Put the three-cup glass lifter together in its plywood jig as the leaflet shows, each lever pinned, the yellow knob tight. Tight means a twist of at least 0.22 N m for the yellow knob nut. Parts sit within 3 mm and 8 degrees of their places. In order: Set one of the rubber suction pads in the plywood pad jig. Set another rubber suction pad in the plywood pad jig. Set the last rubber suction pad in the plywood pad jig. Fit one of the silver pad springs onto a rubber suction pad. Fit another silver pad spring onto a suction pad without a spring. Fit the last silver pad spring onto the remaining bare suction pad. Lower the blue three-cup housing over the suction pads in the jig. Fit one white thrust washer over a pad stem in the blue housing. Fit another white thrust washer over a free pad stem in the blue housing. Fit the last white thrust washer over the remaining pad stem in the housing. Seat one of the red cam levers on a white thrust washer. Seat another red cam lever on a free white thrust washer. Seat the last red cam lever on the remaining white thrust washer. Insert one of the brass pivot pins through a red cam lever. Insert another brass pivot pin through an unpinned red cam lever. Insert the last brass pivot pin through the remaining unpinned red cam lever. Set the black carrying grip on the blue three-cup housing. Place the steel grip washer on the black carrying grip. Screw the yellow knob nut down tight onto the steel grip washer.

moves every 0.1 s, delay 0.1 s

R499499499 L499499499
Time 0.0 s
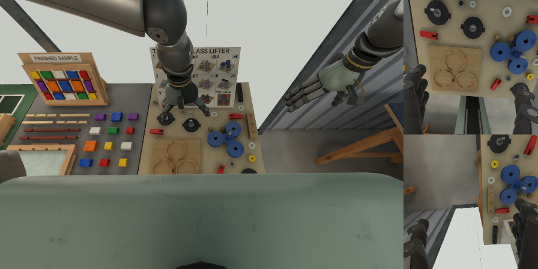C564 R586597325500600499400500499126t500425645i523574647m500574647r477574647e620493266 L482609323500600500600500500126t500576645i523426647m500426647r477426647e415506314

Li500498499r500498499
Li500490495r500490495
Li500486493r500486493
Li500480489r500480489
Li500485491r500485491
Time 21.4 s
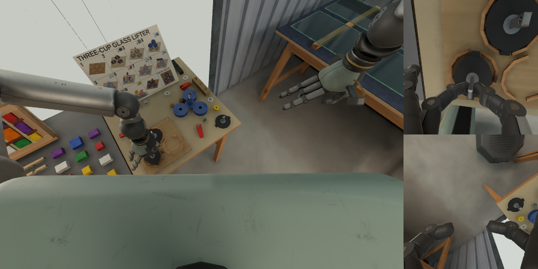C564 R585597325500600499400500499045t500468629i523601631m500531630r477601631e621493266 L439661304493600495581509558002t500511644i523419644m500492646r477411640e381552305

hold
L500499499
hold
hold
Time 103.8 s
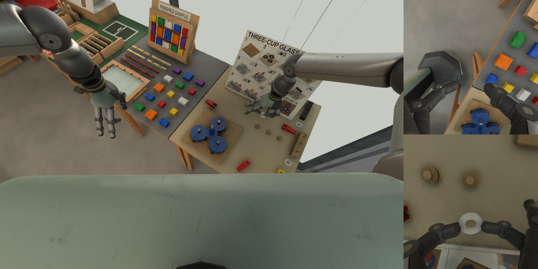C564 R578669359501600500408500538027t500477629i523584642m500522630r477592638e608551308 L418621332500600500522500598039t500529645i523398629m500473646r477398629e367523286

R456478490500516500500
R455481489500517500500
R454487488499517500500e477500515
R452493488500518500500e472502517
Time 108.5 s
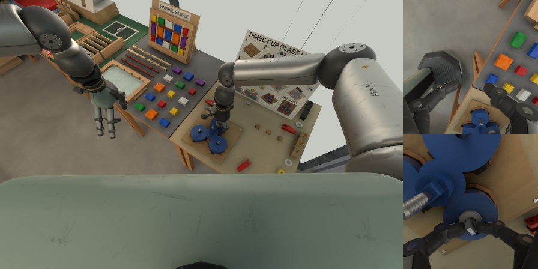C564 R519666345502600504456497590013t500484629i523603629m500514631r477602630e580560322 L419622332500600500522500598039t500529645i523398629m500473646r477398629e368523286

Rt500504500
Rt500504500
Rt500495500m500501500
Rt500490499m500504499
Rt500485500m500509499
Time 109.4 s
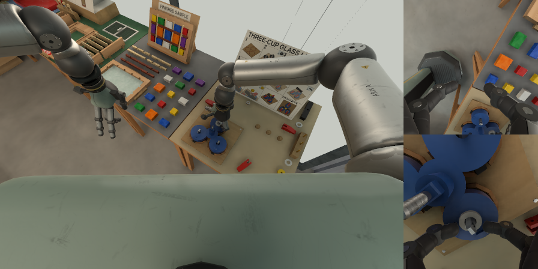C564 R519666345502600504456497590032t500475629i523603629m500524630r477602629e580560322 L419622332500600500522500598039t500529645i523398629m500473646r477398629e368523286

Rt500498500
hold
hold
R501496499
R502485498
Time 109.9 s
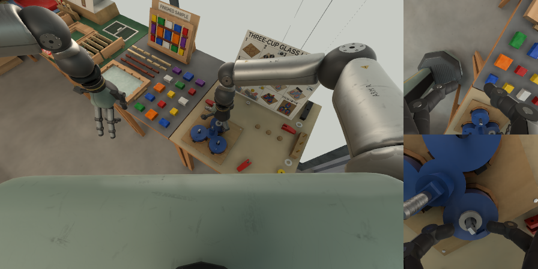C564 R519666345502600504456497590043t500469629i523603629m500529630r477602629e580560322 L419622332500600500522500598039t500529645i523398629m500473646r477398629e368523286

R506475496t500499500m500501500
R518474489
R531479483500498500500
R541487478500494500500m500501500
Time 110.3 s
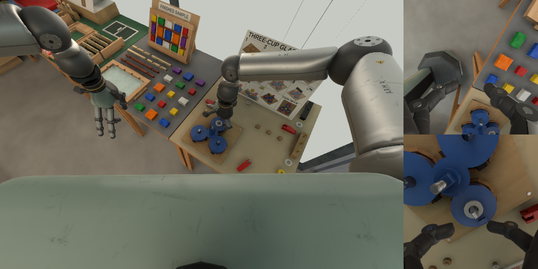C564 R521659344502600504456497590044t500468629i523603629m500530630r477602629e585556321 L419622332500600500522500598039t500529645i523398629m500473646r477398629e368523285

R546493475499490500500e542491480
R547498472499488500500e543491476
R545500473499487500500
R545500473499487500500
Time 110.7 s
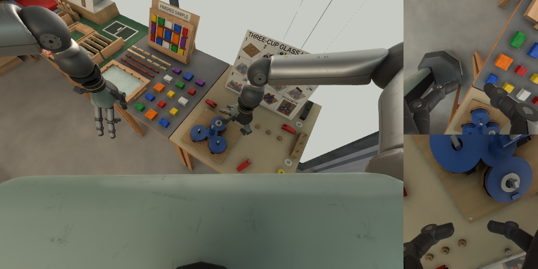C564 R538654335501600504447497585045t500468629i523603629m500530630r477603629e604551312 L419621332500600500522500598039t500529645i523398629m500473646r477398629e367523286

R544500473499487500500
R546501472499486499500
R545503473499485499500
R545506473499483500500e532495457
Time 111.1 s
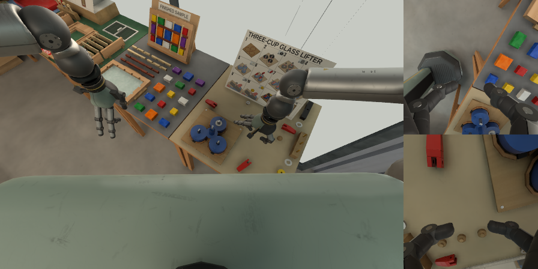C564 R560654321500600503429498570045t500468629i523603629m500530630r477603629e622550296 L418621332500600500522500598039t500529645i523398629m500473646r477398629e367523286

R544509473499481500500
R543511473499479500500
R543514473499477499500
R542514474499476499500
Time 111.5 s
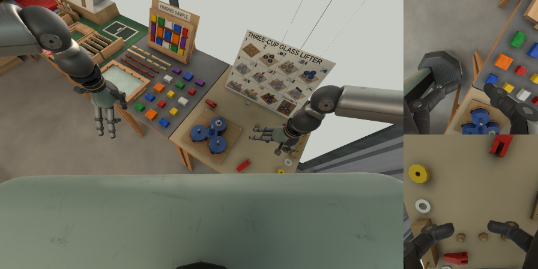C564 R579658310499600502412498547045t500468629i523603629m500530630r477603629e635549275 L418621332500600500522500598039t500529645i523398629m500473646r477398629e367523286

R541515474499476499500
R535517478499480500500
R526518483499484500500
R514518490500491499500
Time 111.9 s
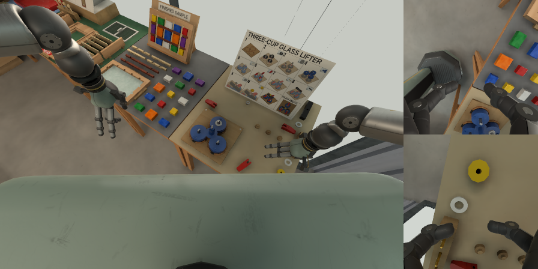C564 R596665300499600500401499516045t500468629i523603629m500530630r477603629e640550257 L418621332500600500522500598039t500529645i523398629m500473646r477398629e367523286

R505517496
R500510499500499500500
hold
hold
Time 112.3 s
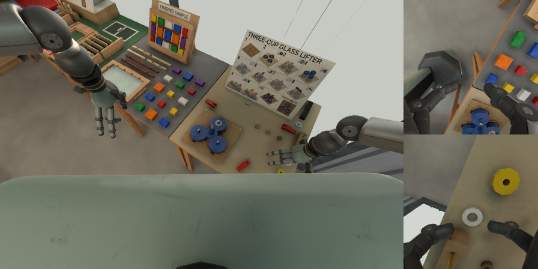C564 R600672297500600500400500507045t500468629i523603629m500530630r477603629e640551257 L418622332500600500522500598039t500529645i523398629m500473646r477398629e367523286

hold
hold
hold
R498499500
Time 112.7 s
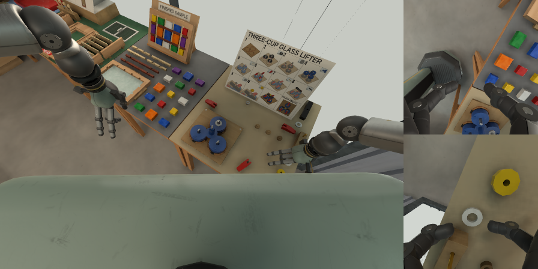C564 R600672297500600500400500507045t500468629i523603629m500530630r477603629e640551257 L418621332500600500522500598039t500529645i523398629m500473646r477398629e367523286

hold
hold
R499500499
R498506498
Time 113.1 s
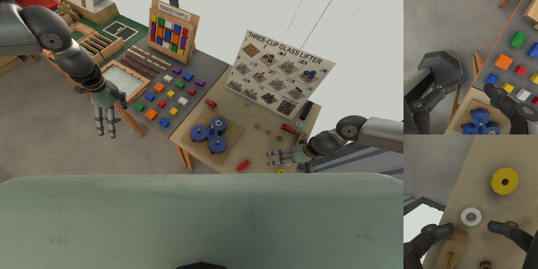C564 R600672297500600500400500507045t500468629i523603629m500530630r477603629e640551257 L418621332500600500522500598039t500529645i523398629m500473646r477398629e367523286

R497512498
R498514498
R499512499
R499506499
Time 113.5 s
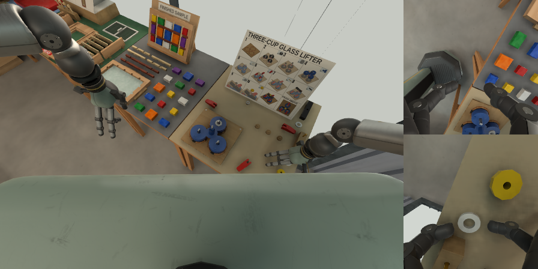C564 R599677297500600500400500507045t500468629i523603629m500530630r477603629e639553260 L418621332500600500522500598039t500529645i523398629m500473646r477398629e367523286

R500502499
Rt500505501m500497501
R501501499t500509501m500494501
Rt500512501m500490501
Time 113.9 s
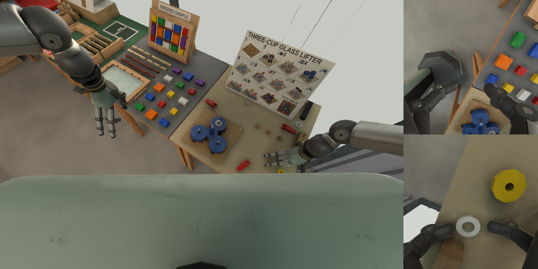C564 R599678297500600500400500507045t500468628i523603629m500530629r477603629e639553261 L418622332500600500522500598039t500529645i523398629m500473646r477398629e367523286

Rt500511500m500489501
Rt500499500i500499501m500499500r500499500
Rt500499499i500496504m500498499r500496503
Ri500494505r500494505
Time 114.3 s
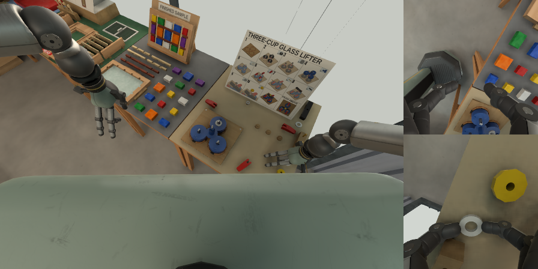C564 R599678297500600500400500507027t500477629i523603629m500522630r477602630e639553261 L418622332500600500522500598039t500529645i523398629m500473646r477398629e367523286

Rt500502500i500493506m500497499r500494505
Rm500497499r500494505
Rt500503500i500494505m500496500r500494505
Ri500492506r500494505
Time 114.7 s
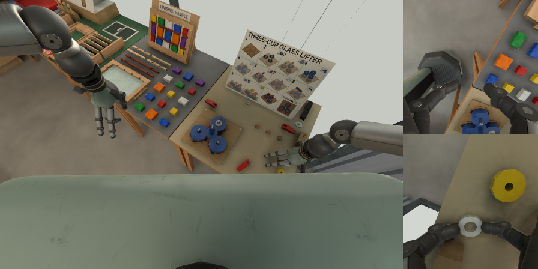C564 R599678297499600500400499507027t500476628i523600632m500521629r477599632e639553261 L418621332500600500522500598039t500529645i523398629m500473646r477398629e367523286

Rm500496499r500494505
Rt500503500r500494505
R502501499t500504499r500493505
R503500499500500497500i500494505m500496499
R503496499
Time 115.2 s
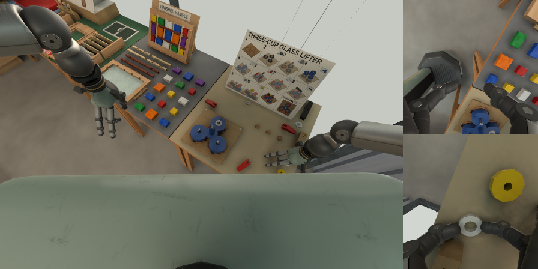C564 R599678297498600500400498507026t500477629i523597634m500521630r477597634e640553260 L419622333500600500522500598039t500529645i523398629m500473646r477398629e367523286

R502492499
R494489499501497498500m500495498r500493505
R479486501501491499500r500494504
R465483503500484499500
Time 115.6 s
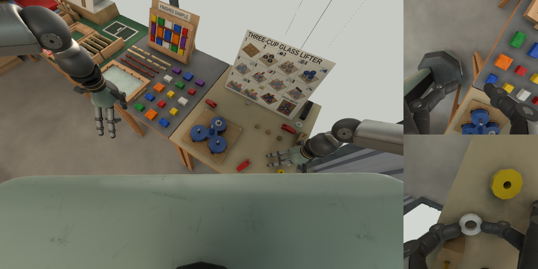C564 R598675297500600501400500505025t500478629i523592638m500521630r477591638e640552259 L418621332500600500522500598039t500529645i523398629m500473646r477398629e367523286

R455480505499479499500
R451479506499478499500
R449479506500478500500r500498501
R448482508500478500500
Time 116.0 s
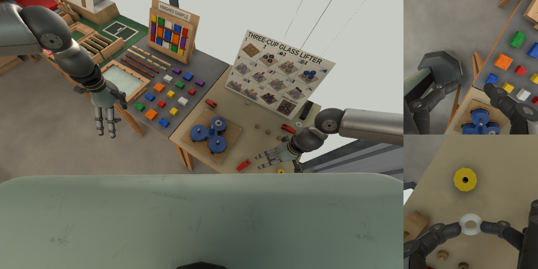C564 R581667299501600500403501477025t500478629i523592638m500521630r477587641e636554272 L418621332500600500522500598039t500529645i523398629m500473646r477398629e367523286

R448486510500480500500e465501557
R447489513500483500500r500498501
R448492515500485500500
R448494516499486500500
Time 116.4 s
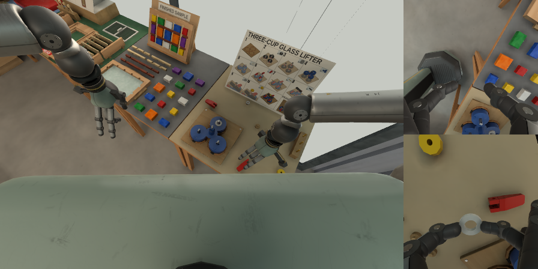C564 R558660304501600501414501449025t500478629i523592638m500521630r477585642e622554295 L418621332500600500522500598039t500529645i523398629m500473646r477398629e367523286

R449495516499486500500
R449495517500486500500r500498501e449501536
R448495517500486500500e446497533
R449495516500487500500e448496527
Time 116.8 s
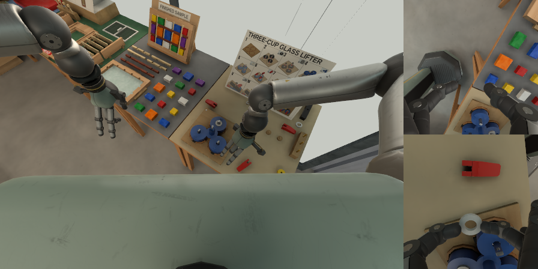C564 R536659312501600500427501432025t500478629i523592638m500521630r477584642e601556313 L419621332500600500522500598039t500529645i523398629m500473646r477398629e367523286

R452495515500487500500e448488523
R461499513501489501500e457489516
R476507508501493501500
R490509503500497501500
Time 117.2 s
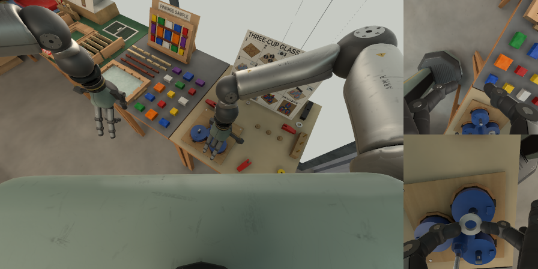C564 R516657319501600500441501419025t500478629i523592638m500521630r477583643e580552323 L419622332500600500522500598039t500529645i523398629m500473646r477398629e368523286

R499505500
hold
hold
hold
